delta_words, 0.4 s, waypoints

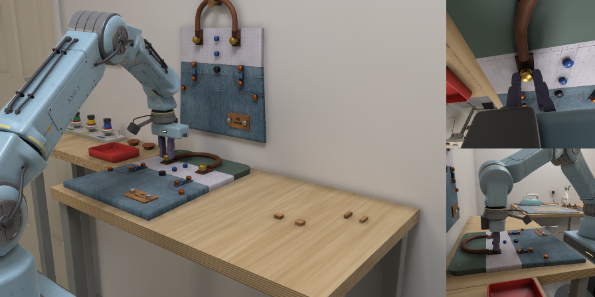R -164 350 1204, 0 100 0, 80 0 -60, 18. Camera 393, 0 27 96, 100 1 0

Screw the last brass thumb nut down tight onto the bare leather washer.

R right 8 away 4 cw 52 close 18
